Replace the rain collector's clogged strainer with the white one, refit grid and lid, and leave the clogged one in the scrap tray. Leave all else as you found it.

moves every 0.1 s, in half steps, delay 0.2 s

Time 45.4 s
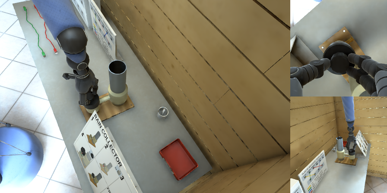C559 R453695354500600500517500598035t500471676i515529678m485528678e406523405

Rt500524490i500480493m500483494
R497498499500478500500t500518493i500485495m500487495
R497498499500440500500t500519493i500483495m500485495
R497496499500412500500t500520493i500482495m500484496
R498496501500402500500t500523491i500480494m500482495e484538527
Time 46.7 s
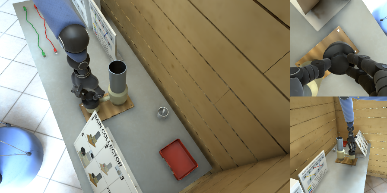C559 R454695354500600500401500513030t500473675i515526678m485526677e397538417

R496496498497400499500
R496496498500402500500e488540515
R496496498500404500500
R498496497500404500500
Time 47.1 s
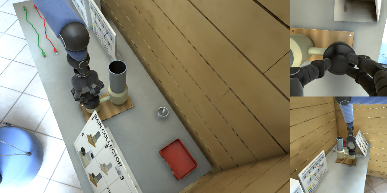C559 R453695355500600499419500441030t500473675i515526678m485525677e393547422

R498496497500404500500e493538507
R498496497499406498500
R498494497499406498500
R498496497500404500500
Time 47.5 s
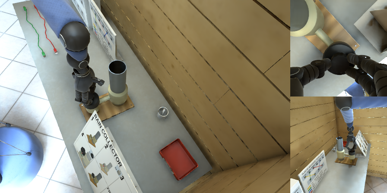C559 R453695355500600500479500402030t500473675i515526678m485526677e390554424

R498496497500404500500
R498494497500406500500e496526505
R499494498499406498500
R501496497499406498500
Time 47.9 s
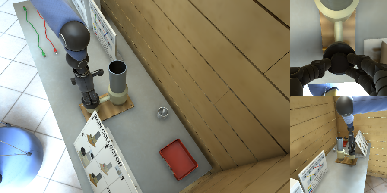C559 R453694355500600500549500413030t500473675i515526678m485526677e386563427

R499494498500406500500e498530501
R501494497500404500500
R501494497500412500500
R500496500500446500500
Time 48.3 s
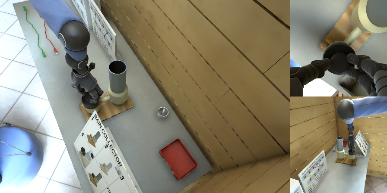C559 R452694354500600500594500467030t500473675i515526678m485526677e384568428

R500496500499480498500
hold
hold
R500496500502502499500t500521492i500483495m500484495
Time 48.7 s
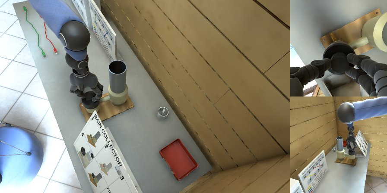C559 R452694354500600499600500501030t500473675i515526678m485525677e383573429

Rt500507498i500494499m500495499
Rt500499500i500501500m500501500
Rt500498500i500502500m500502500
R498496501t500498500i500504500m500503500
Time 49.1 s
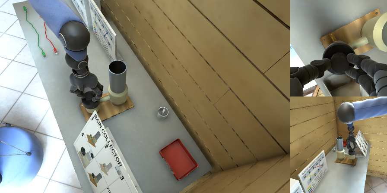C559 R453694354500600500600500501032t500472676i515527678m485526678e383572428

Rt500497500i500504500m500504500
Rt500495500i500505500m500506500
Rt500495500
Rt500497500
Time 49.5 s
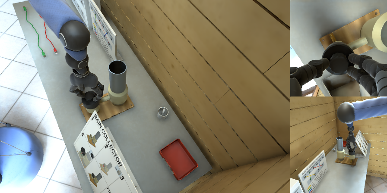C559 R453694354501600500600499500040t500468676i515531678m485530678e383572429

hold
R497496499500506500500
R497496499500540500500
R497498499500576500500
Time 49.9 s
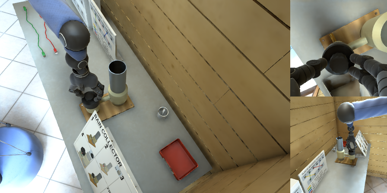C559 R453694354501600500600499500047t500464676i515533678m485534678e383572429

R497498499500592500500e515474493
R497496499502594499500
R497494499502596499500
R498494501500596500500
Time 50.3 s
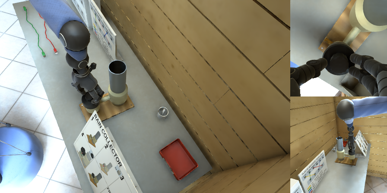C559 R453694354500600500585500447047t500464676i515534678m485534678e384568428

R499498498500596500500e516474492
R499498498500594500500
R500496500502594499500
R497498499502594499500
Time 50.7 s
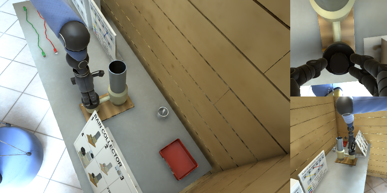C559 R453694355500600500518500402047t500464676i515534678m485534678e387560426

R499494498499596498500e512468490
R497496499500594500500
R496496498500594500500
R499494498500596500500
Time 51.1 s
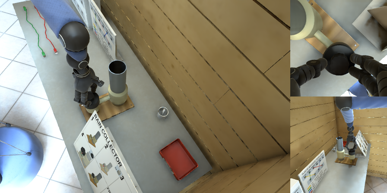C559 R453694355500600500449500414047t500464676i515534678m485534678e390553424

R497498499500594500500e520472483
R499496498500594500500
R498496497500596500500
R499496498499598498500
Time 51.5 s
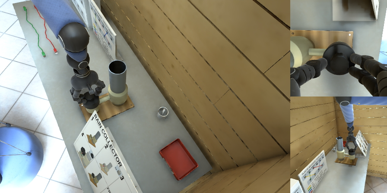C559 R453694354500600500408500461047t500464676i515534678m485534678e392547422

R496498498499600498500e520470480
R496496498502600499500
R496496498502598499500
R496496498500598500500
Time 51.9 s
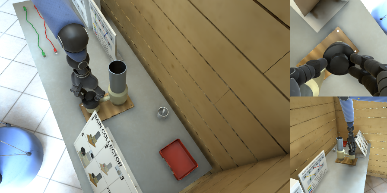C559 R453694354500600500406500535047t500464676i515534678m485534678e396540418

R496496498500598500500
R497496499500600500500e523468473
R494498499500600500500
R496496498502596499500
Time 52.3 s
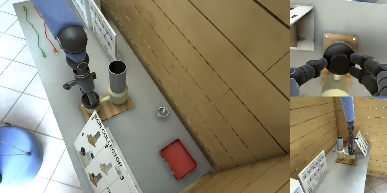C559 R453694354500600500455500589047t500464676i515534678m485534678e400532413

R496496500502576499500
R497496499500538500500
hold
R497498499500500500500
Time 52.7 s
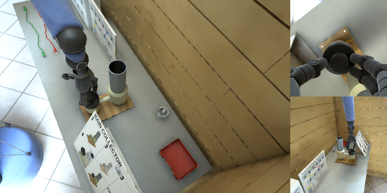C559 R453694354500600500517500599047t500464676i515534678m485534678e404525407

hold
Rt500506500i500493500m500493500
R496496498t500511500i500489500m500489500
Ri500494500
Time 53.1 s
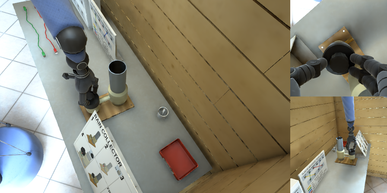C559 R453694354500600500517500599047t500464676i515533678m485534678e404525407

Rt500504499i500496499m500497499
Rt500513495i500488496m500490496
Rt500524490i500480493m500482493
R497496499500482500500t500526489i500478492m500480493
R497494499500444500500t500527489i500476492m500478493e496520512
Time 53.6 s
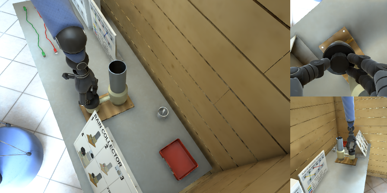C559 R453694354500600500517500599033t500472676i515527678m485527678e404525407

R497494499500414500500
R497494499499404498500i500477492
R497494499499402498500
R497494499498400501500e489536519
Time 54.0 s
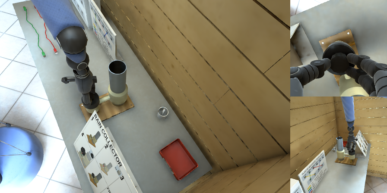C559 R453694354500600500480500598031t500473675i515526678m485525677e402528410

R497494499498402501500
R497494499499400498500
R497494499499400498500
R497494499500402500500
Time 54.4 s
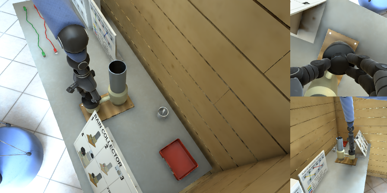C559 R453694354500600500413500550030t500473676i515526678m485525677e397538417

R497494499500402500500e487538518
R497494499499402498500
R497494499499402498500e486536516
R497494499499404498500
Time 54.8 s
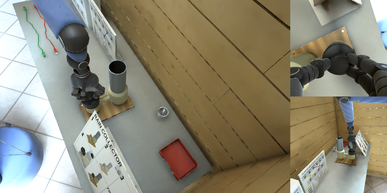C559 R453694355500600500401500486030t500472676i515526678m485525677e394544420

R497494499500406500500
R497494499500406500500
R497494499499406498500e489530509
R496494498499404498500
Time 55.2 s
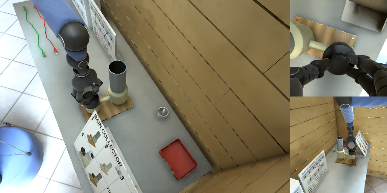C559 R453694355500600500443500418030t500473676i515526678m485525677e389554424

R496494498500404500500
R499494498500406500500
R499492498500406500500
R497492499500406500500
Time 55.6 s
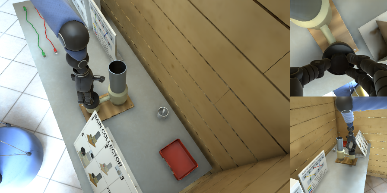C559 R453694355500600500503500400030t500472676i515526678m485525677e387559426

R499490498500404500500
R499490498500406500500e500520500
R499488498502406499500
R497488499502404499500
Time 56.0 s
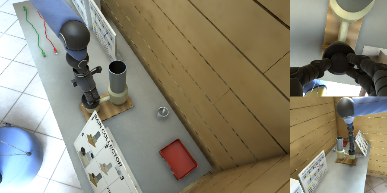C559 R453694354500600499568500427031t500472676i515526678m485525678e384567428

R496492498500408500500e493524504
R496494498500438500500
R496496498500476500500
R499496498
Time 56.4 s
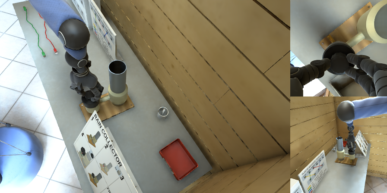C559 R453693354500600500599500490030t500473676i515526678m485525678e383570429

hold
R497494499
R497478499e511470498
R496460500
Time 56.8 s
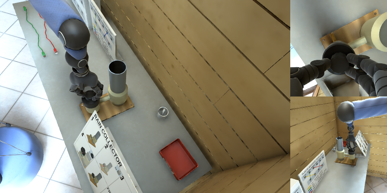C559 R453693354500600500600500500030t500473676i515526678m485525678e383571429

R477452512e490432504
R450458530e458438520
R430478547e431474530
R416510554e415508538
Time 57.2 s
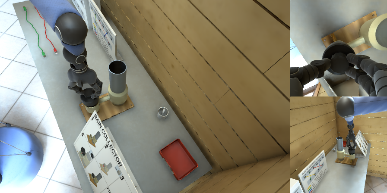C559 R450685356500600500600500500030t500473676i515526678m485525678e379558430

R419542552e421532532
R430564542e435548525
R439586532
R452586529
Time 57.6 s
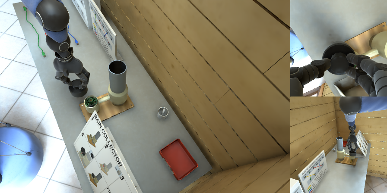C559 R433690367501600500600499500030t500473676i515526678m485525678e361563438

R452596526e459572507
R456590528e461562506
R468578520e471558502
R483564511e489548498
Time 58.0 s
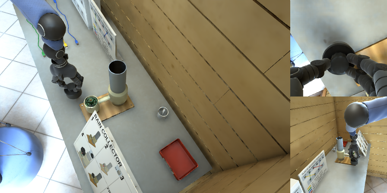C559 R423711374500600500600500500030t500473676i515526678m485525678e351577440

R493546504
R497532499
R499516498
hold
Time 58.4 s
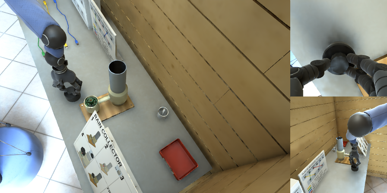C559 R420723376500600500600500500030t500473676i515526678m485525678e349584440

hold
R497498499500502500500t500524491i500481494m500482494
R497498499500504500500t500510497i500492498m500492498
R497498499500506500500t500499500i500501500m500501500
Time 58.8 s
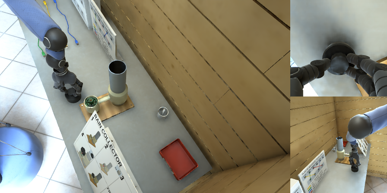C559 R420726376500600500600500500030t500473676i515526678m485525678e349586439

R496494498t500498500i500502500m500502500
R496478498500502500500t500497500i500503500m500503500
R497456499502504499500t500497500i500503500m500503500
R502438496507512493500t500497500i500503500m500503500e503458505
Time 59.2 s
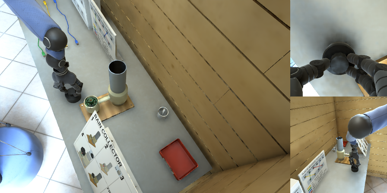C559 R420726376500600500600500497035t500470676i515528678m485527678e349586439

R505432490512520485500i500503500m500504500e505450504
R514436484515524483500
R520444480517526482500i500502500
R526450478519526481500t500499501
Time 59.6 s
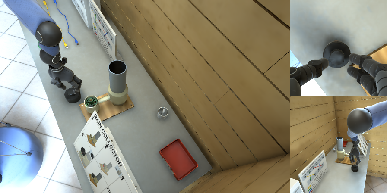C559 R421714375506600504599495488042t500467676i515531678m485531678e349577440

R527456476519526481500
R528460473517526482500
R529466472517526482500
R534470471518526479500
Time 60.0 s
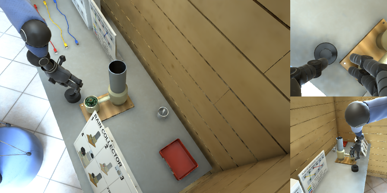C559 R428702370523596516592483465045t500466677i515533678m485533678e355571439

R537474472518528479500e517510494
R538476471519528481500e520514494
R540476470519526481500e514524496
R545478466516526480500e501532494
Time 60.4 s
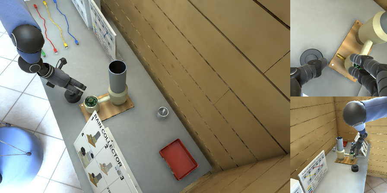C559 R435697365538590520582477447045t500466677i515533678m485533678e359571438

R543482468514524481500
R537486472512518485500
R528490480509512487500
R515494486505508492500
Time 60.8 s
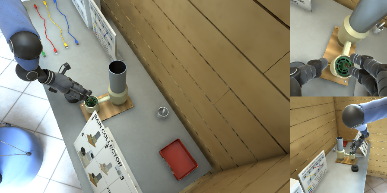C559 R446693359554581522566476429045t500466677i515533678m485533678e362576437

R501496494
hold
hold
hold
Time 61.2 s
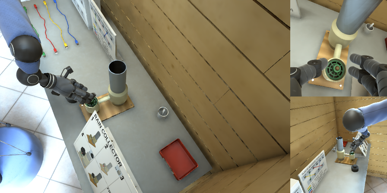C559 R450692356559578522561476424045t500466677i515533678m485533678e361580437

hold
R505512492t500506500i500494500m500495500
R512528490
R512538490t500505500i500494500m500495500e506536494
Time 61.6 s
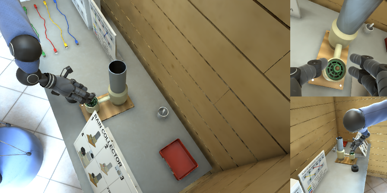C559 R450692356559577522561475424045t500466677i515533678m485533678e360580437

R506538491t500503499i500498499m500498500
R502532496t500508498i500494499m500495499
R496526498t500501500i500499500m500499500
R497514499
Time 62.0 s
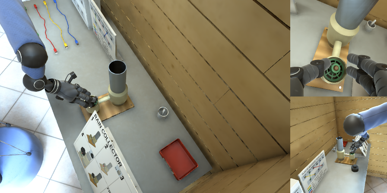C559 R453701354559578522561476424032t500473676i515527678m485527678e361589435

R497502499
hold
hold
Rt500504500i500496500m500497500
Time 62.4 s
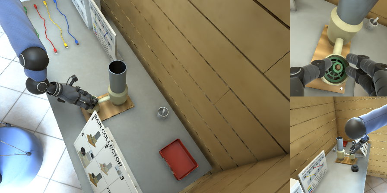C559 R453704354559577522561475424029t500474676i515525678m485526678e360591436

Rt500505500i500495500m500496500
Rt500505500i500495500m500496500
Rt500505500i500495500m500496500
Rt500505500i500495500m500496500
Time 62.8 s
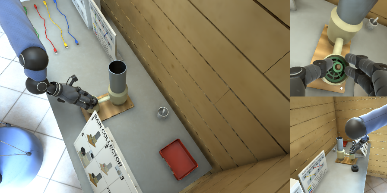C559 R453704354559577522560475424021t500478676i515521678m485523678e359591436

Rt500502500i500495500m500496500
Rt500499500i500495500m500496500
Ri500495500m500501500
Ri500495500m500501500
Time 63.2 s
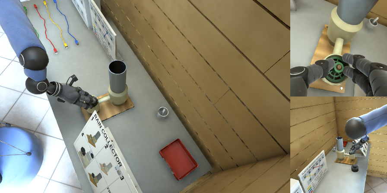C559 R453704354559577522560475424015t500481677i515516678m485520678e359591436

Ri500495500
Ri500495500
Rt500502500i500499500m500499500
Rt500505498i500499499m500497499
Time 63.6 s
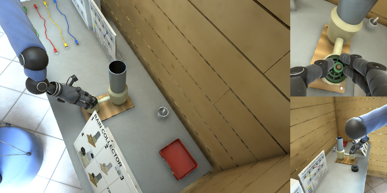C559 R453704354559577522560475424014t500479677i515510678m485520678e360591436

hold
R499496498t500504499i500499499m500497499
R499486498t500502500
R496474498
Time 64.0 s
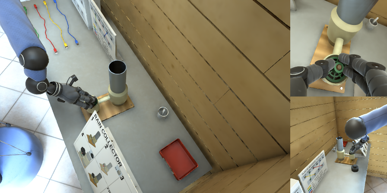C559 R453704354559577522560475424010t500481676i515509677m485519678e359591436

R496464498e514476500
R497460499e519470500
R497462499e518470498
R497468499
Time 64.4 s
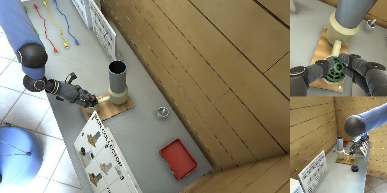C559 R453699354560577522560475424010t500481677i515508677m485519678e361588436

R499480498
R499492498
hold
R497496499
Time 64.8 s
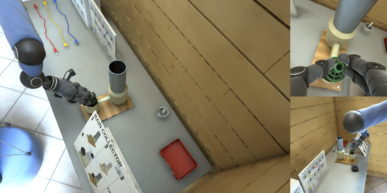C559 R453694354559577522560475424010t500481677i515508677m485519678e363583436

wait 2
R496496498
hold
R498496497
hold
R496496498
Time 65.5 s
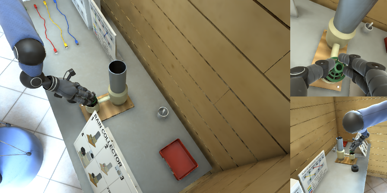C559 R453694354559577522560475424010t500481677i515508677m485519678e363583436

hold
R495492508
R492484524
R488482548500498500500
R482490576500494500500e415484526
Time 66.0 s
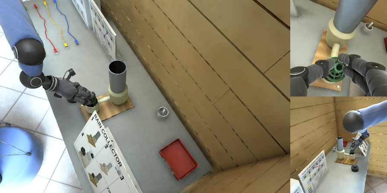C559 R453693356559577522561475424010t500481677i515508677m485519678e361581437

R481512586499490498500e409500520
R483540582499482498500e434522511
R489564571499476498500e488512500
R492576562499472498500e511520495
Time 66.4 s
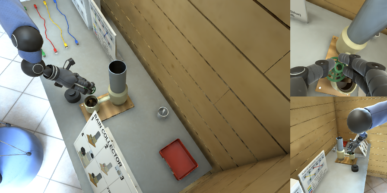C559 R450693369558578525564475427010t500481677i515508677m485519678e347579441

R493580559499468498500e504550495
R489578561497466499500e492570491
R486574564499466498500e491570489
R486570564499468498500t500503499m500496499e491564489
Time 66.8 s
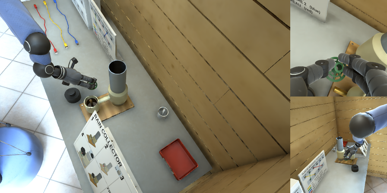C559 R448709384553578535577474442010t500481677i515508677m485519678e345586440

R487564554499474498500i500499500e491556489
R491552534500484500500e501540490
R495540518502490499500t500503499e509528492
R499530506e512520492
